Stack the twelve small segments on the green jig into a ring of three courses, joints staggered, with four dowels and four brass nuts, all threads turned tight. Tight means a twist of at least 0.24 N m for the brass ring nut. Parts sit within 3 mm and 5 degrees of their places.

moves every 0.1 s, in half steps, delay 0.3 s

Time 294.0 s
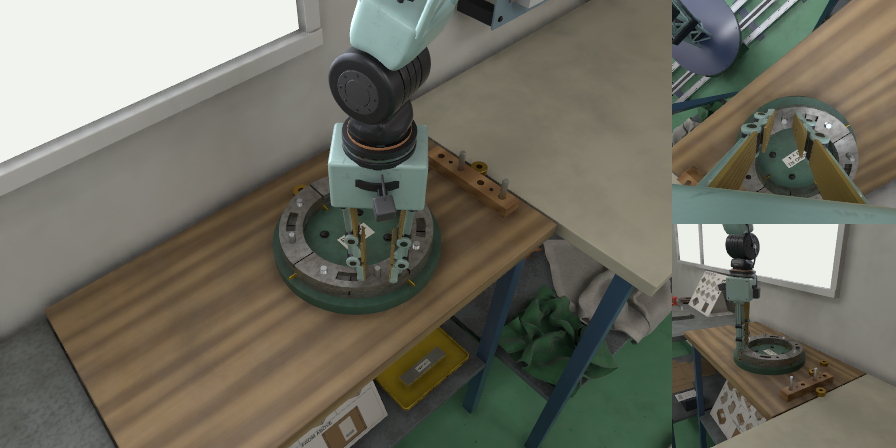C548 R510671384500600500401500510036e550479356

R501480502
R511470509
R528468523
R553474542
R575486560
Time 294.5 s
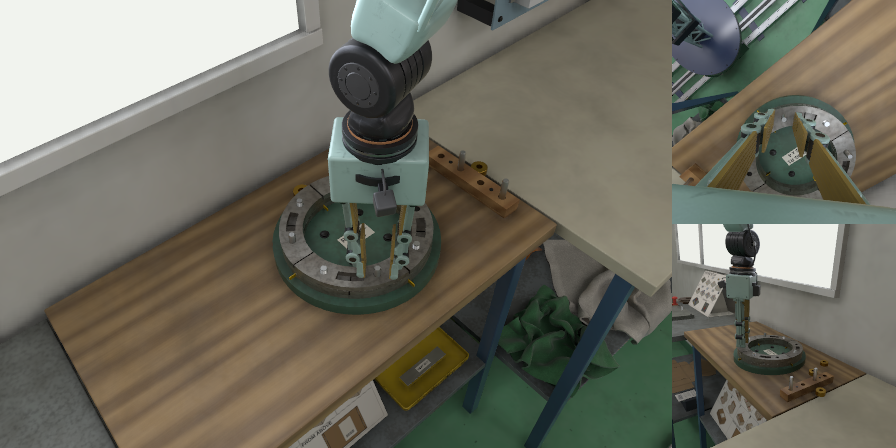C548 R511667385500600500401500510036e553476355

R591498572
R597502577
R600500578
R600500580
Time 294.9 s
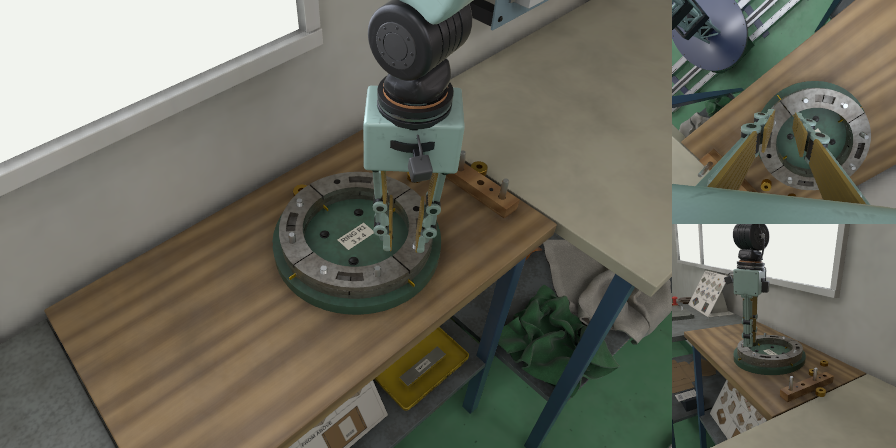C548 R526664397499600499401499510036e565473363

R602500579
R600500578
R591502572
R580502561
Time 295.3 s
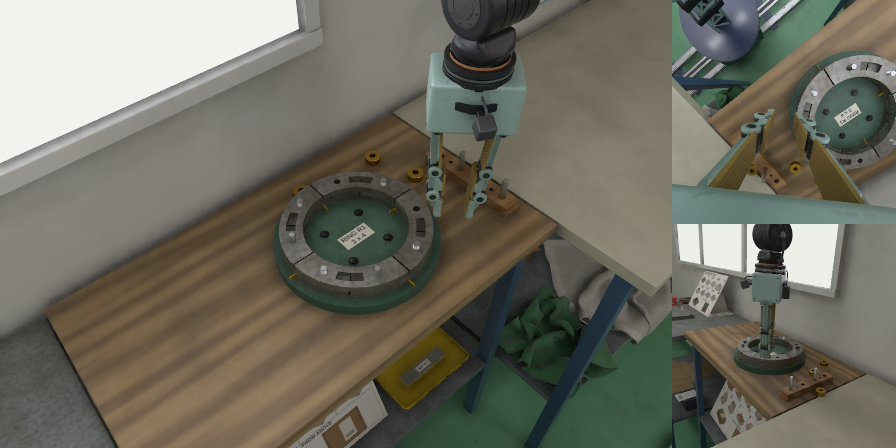C548 R547663414498600499401498510036e579472375

R563504547
R544504533
R525506521
R512508511
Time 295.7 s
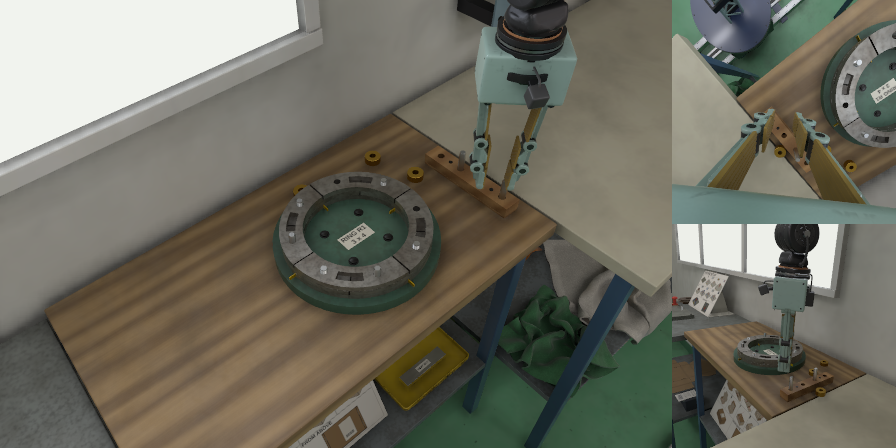C548 R565664427498600498401498510036e591473383

R504506505
R501504502
hold
hold
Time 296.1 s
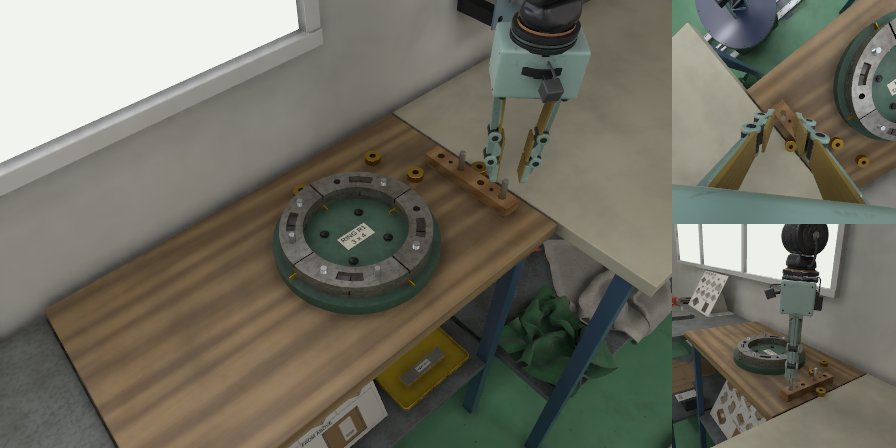C548 R568665430499600499401499510036e592474386

R500508500
R500518500
R500524500
R500520500
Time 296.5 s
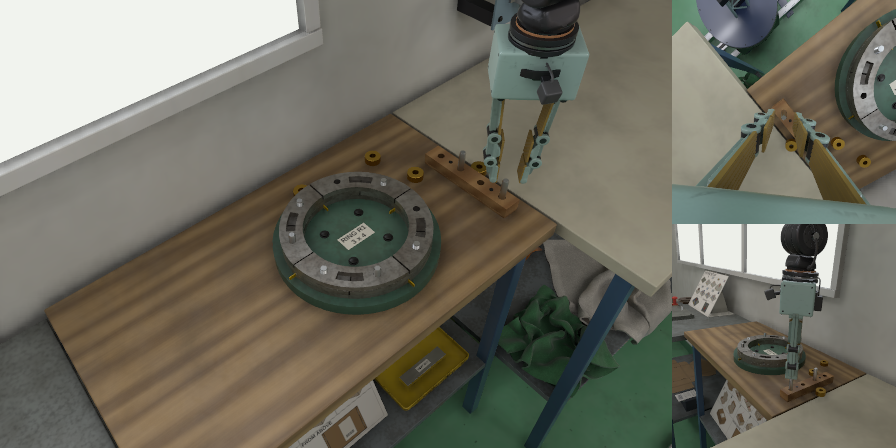C548 R568666430500600500401500510036e591474386

R500514500
R500510500
hold
hold
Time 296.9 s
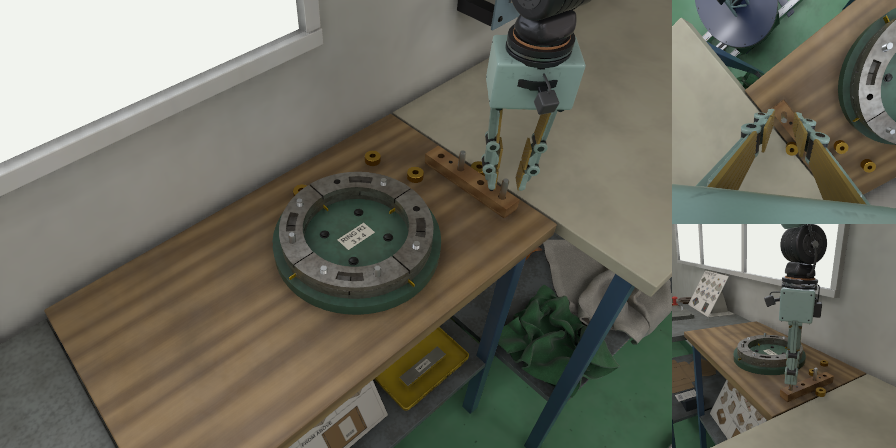C548 R568670431500600500401500510036e590477389

hold
R500500500500500500464
hold
hold
hold
